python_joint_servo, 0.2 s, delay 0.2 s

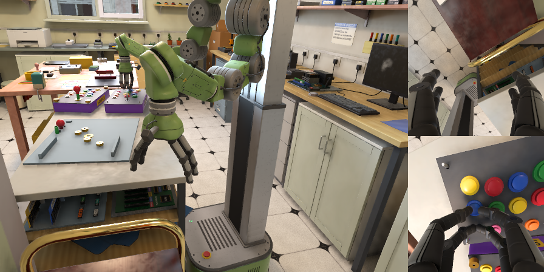R joints 52 18 39 49 129 135 12, 395 -600 72, 0 -1 -100, 42 91 -1, 8, tips 19 -13 146, 18 11 143, -18 6 144, -18 -6 144. L joints 38 -12 81 45 116 152 -140, 414 466 137, 0 -1 -100, 79 -62 1, 126, tips 18 74 147, 18 -74 147, -18 -74 147, -18 74 147. Torso joints 751. Base. Camera 536 1050 494, -33 -85 -41, -94 34 3
right.servo_j([0.907, 0.312, 0.687, 0.863, 2.254, 2.360, 0.212])
right.gripper.move(0.008)
right.move_thumb(0.019, -0.013, 0.146)
right.move_index(0.018, 0.011, 0.143)
right.move_middle(-0.018, 0.006, 0.144)
right.move_ring(-0.018, -0.006, 0.144)
left.servo_j([0.667, -0.213, 1.420, 0.788, 2.032, 2.654, -2.440])
left.gripper.move(0.126)
left.move_thumb(0.018, 0.074, 0.147)
left.move_index(0.018, -0.074, 0.147)
left.move_middle(-0.018, -0.074, 0.147)
left.move_ring(-0.018, 0.074, 0.147)
torso.move(0.751)
base.move(0.000, 0.000, 0.000)

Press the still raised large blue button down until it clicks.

right.servo_j([0.911, 0.314, 0.657, 0.867, 2.284, 2.327, 0.230])
right.gripper.move(0.000)
right.move_thumb(0.019, -0.003, 0.142)
right.move_index(0.018, -0.001, 0.141)
right.move_middle(-0.018, -0.001, 0.140)
right.move_ring(-0.018, 0.001, 0.140)
left.servo_j([0.656, -0.218, 1.435, 0.783, 2.020, 2.664, -2.439])
torso.move(0.750)
